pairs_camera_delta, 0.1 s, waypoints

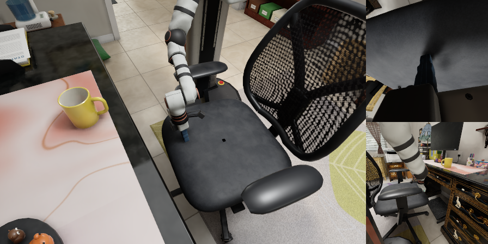R 12 70 854, 20 71 67, -41 -56 72, 0. Camera 1227, 1 -63 -78

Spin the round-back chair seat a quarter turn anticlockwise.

position x=+3 y=+4 z=+3 rotation rx=-0.1 ry=+0.4 rz=-0.1
